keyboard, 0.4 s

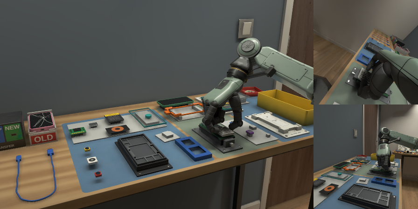R 197 367 789, 7 98 -16, -93 0 -38, 20, tips 23 28 129, 23 82 131, 8 52 85, -13 48 74. Base. Camera 408, 0 33 94, 100 1 0

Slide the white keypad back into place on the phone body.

> a3 r4 w8 k2 q2 l1 x15 middle 0 0 -4 ring 0 1 -3
